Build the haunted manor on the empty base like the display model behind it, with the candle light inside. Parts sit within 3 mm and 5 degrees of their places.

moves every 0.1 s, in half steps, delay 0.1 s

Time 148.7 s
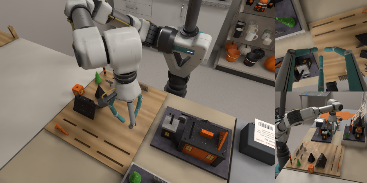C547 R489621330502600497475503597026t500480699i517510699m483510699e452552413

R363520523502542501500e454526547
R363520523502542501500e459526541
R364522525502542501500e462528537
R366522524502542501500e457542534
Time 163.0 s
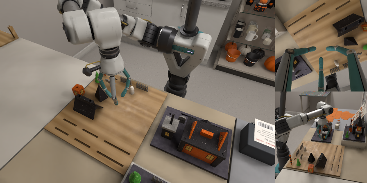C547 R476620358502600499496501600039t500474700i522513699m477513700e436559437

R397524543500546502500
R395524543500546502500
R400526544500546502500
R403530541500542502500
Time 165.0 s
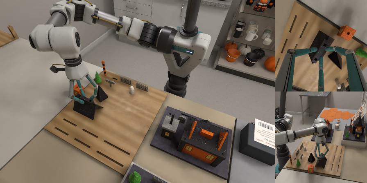C547 R441639372499600500547501588030t500479700i519511699m482510700e426574459

Ri497498501m503498501
hold
Ri496498500m504497500
Ri495497500m500499500
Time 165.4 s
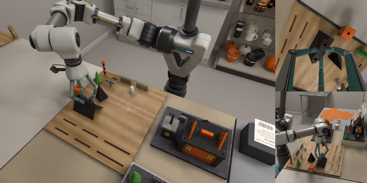C547 R441639372499600500547501588023t500481700i516509700m486509700e426574459

Rt500507498i493496497m507496497
Rt500513496i488492495m514492494
Rt500517494i485490493m519488492
Ri489489494m513488494
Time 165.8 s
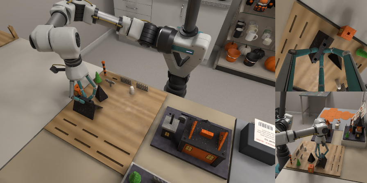C547 R441639372499600500547501588014t500482699i509507698m492507698e426574459

Rt500517494i492488495m508488495
Rt500516495m506487496
Ri493488496m506486496
hold
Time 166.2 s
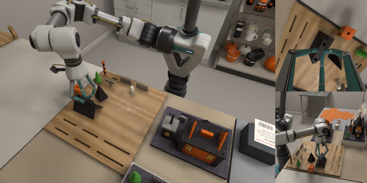C547 R441639372499600500547501588010t500483699i506506697m496507697e426574459

Ri494487496m505486496
hold
R502490501
R502480501i495487496m504486496
R504460499
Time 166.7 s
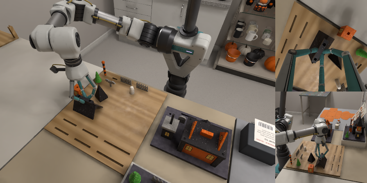C547 R441639372499600500547501588010t500482699i506506697m495506697e426574459

R508440498i497487496m503486496
R519416493
R534396489
R557386479t500518494i498487497m502486497
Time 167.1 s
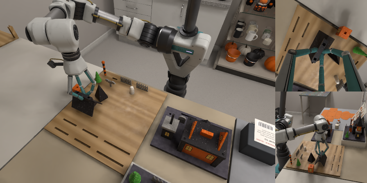C547 R442631371499600500547501588010t500482699i506505697m495505697e427571458

R577388470
R596400463
R609414458498498500500e540438440
R621428455e545440435
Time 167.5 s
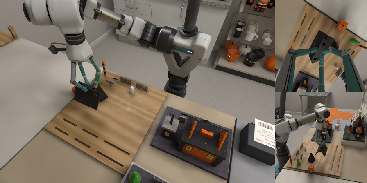C547 R452613367499600500547501588010t500481699i507504697m495505697e432562451

R626442451e549442434
R630454450498500500500
R631464448498500500500
R634470449
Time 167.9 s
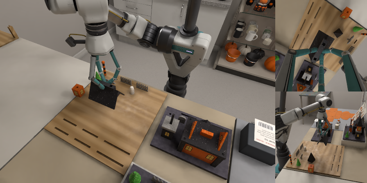C547 R472603359498600499546502589010t500481699i507504697m495505697e440551439

R636476449498498500500e563462424
R635480447t500519493e567464425
R637480446e575466423
R637480448e577472422
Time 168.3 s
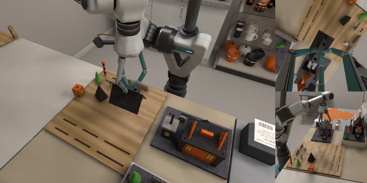C547 R494599350498600498546503589010t500481699i507504697m495505697e451544426

R637482446498500500500e582476423
R635486447e586480426
R635488447498498500500e591484429
R636490449
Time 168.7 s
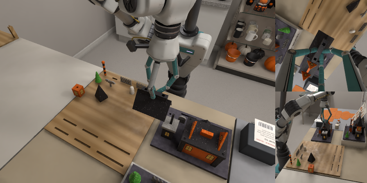C547 R514596342497600498546503589010t500481699i507504697m495504697e466538413

R637494446
R637500446496500501500
R635508447
R630524450
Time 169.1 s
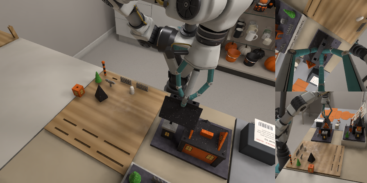C547 R536595334497600498545503589010t500481699i507504697m495504697e484537401

R619544455498498499500
R592558464
R559562479e533522469
R529550491
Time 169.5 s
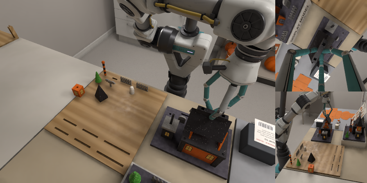C547 R559601324497600496544505589010t500481699i507504697m495504697e500540391

R510530499
hold
hold
hold
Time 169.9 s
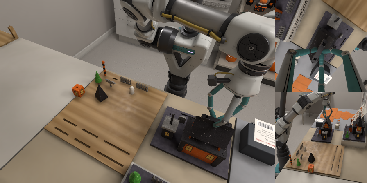C547 R562608323497600496544505590010t500481699i507504697m495504697e501542390

hold
R501500504
R503504503501502498500
R503508505
R503512505501504498500
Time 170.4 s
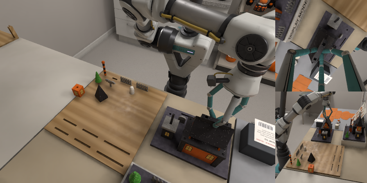C547 R562608323498600496544505589010t500481699i507504697m495504697e501542390

R503512503
R502512501
R502512501
R502514501
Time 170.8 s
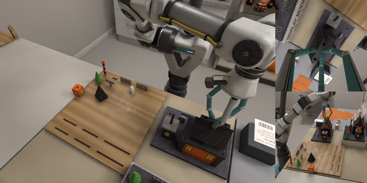C547 R562611324499600497546504589010t500481699i507504697m495504697e500543389

R502514501
R502514501
R502512501
hold
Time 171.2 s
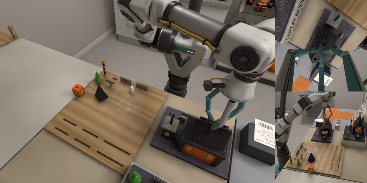C547 R562613324499600497546504589010t500481699i507504697m495504697e499543389

R502502501
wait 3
Ri496492498m503490498
Rt500509497i499495499m501494499
R502500501t500499500i500499500m500499500
Ri501500500m499500500
Rt500499500i502501500m498501500
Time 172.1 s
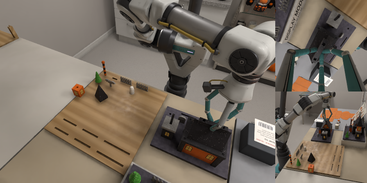C547 R562614324499600497546504589011t500480699i507505698m495505698e499544389

Rt500499500i503501500m497501500
Rt500497500i504501500m496501500
Rt500495500i510504501m488505501
Rt500496500i509504501
Rt500499500i507504501m492504501
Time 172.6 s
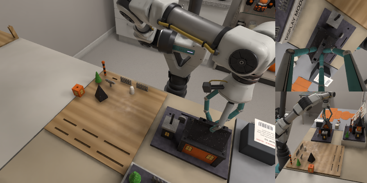C547 R562614324499600497546504589022t500476699i512507698m489508698e499544389

Rt500503500i503502501m497501501
hold
hold
hold
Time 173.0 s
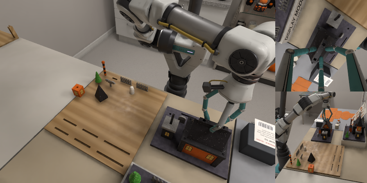C547 R562614324499600497546504589033t500476699i519511699m481511699e499544389

R502490501
R502480501t500497500i503502500m497502500
R502466501t500491500i508505500m492505500
R499458502t500486500i512507500m487507500
R479452514
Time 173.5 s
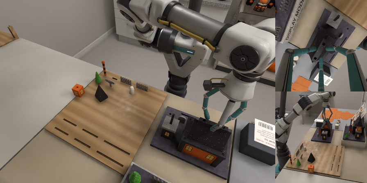C547 R562612324499600497546504589040t500473699i523513699m477513700e499543389

R453454526500498500500
R421464545i502501500
R397478557502498500500
R382492563e390492563
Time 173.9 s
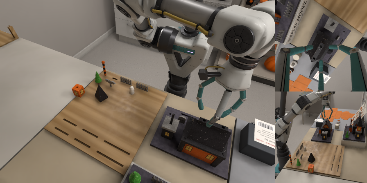C547 R556605327499600496545504589062t500463699i532518699m467519699e494540393

R379502566502498500500e389498568
R379508566e390504571
R381512566e395512572
R381514566502498501500
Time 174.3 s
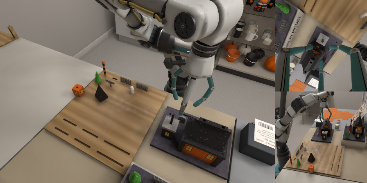C547 R535605337500600497545503589062t500463699i532519699m467519699e475539405

R383518565
R383518565502498501500
R383518565e412534582
R383518565502498501500e416538583
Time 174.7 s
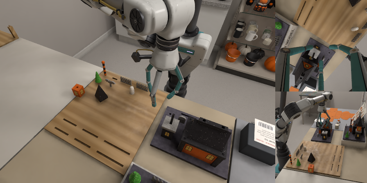C547 R515608348499600497544503590062t500463699i532519699m467519699e458542418

R380518564e421540588
R383518565e426546589
R382520563502498501500e432550590
R383518565e436556591
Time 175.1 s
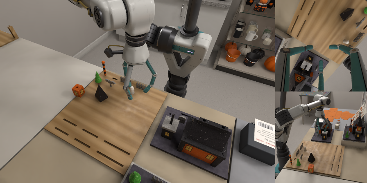C547 R494611359499600498543502590062t500463699i532519699m467519699e444549433

R382518563e442558589
R383518565502498501500e449560590
R383520565e454562588
R383522565e460564587
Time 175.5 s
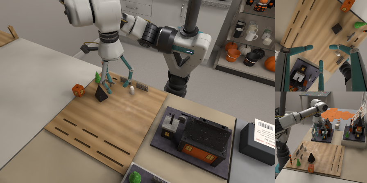C547 R474614369500600498542502591062t500463699i532519699m467519699e434558448

R382524563e466566583
R384526563502498501500e471566582
R384532565e477566578
R386538562
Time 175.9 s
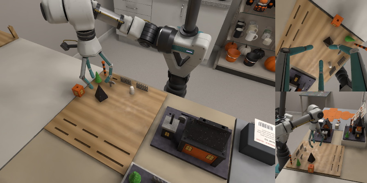C547 R454619379500600499541501591062t500463699i532519699m467519699e428568462

R388544562
R395554558
R406566551502498500500
R431568538
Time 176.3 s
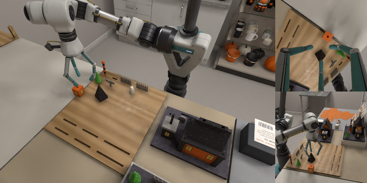C547 R434626389500600500541500591062t500463699i532519699m467519699e425580474

R457564525
R481542513
hold
R500504502
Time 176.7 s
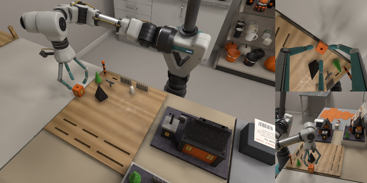C547 R425636394501600500540499592062t500463699i532519699m467519699e424588480

hold
hold
hold
R504518499499500502500
R506540499499502504500t500502500i498499500m502499500
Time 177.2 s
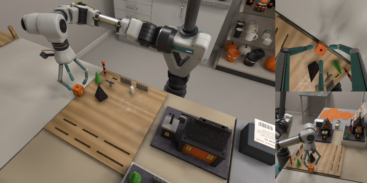C547 R424638395500600500540500592062t500463699i532519699m467519699e424588480

R506554500t500504500i496498500m504498500
R504552501t500504500m504498500
R502536501t500500501i499500500m501500500
Rt500505500i494496499m506496499
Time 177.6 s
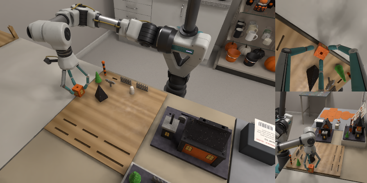C547 R424646395498600500541500591055t500466699i529517699m470517700e424591482

Rt500502500i498499500m502499500
Rt500504499i495497499m505497499
Rt500508498i490494498m511494498
Rt500514496i483490495m518490495
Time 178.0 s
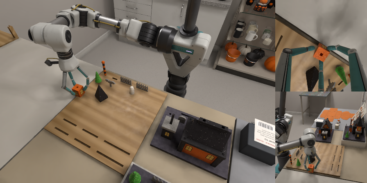C547 R424648395498600500541501591046t500470699i525514699m474515699e424592482

Rt500513497i482490495m518490495
Ri482492495m518492495
Ri482492495
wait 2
R504486501
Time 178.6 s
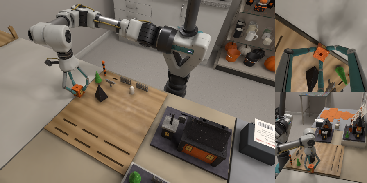C547 R424648395498600500541501591039t500476698i524512699m476512699e424592482

R504472501
R506448499
R511428495
R526404487i481493494m519492494
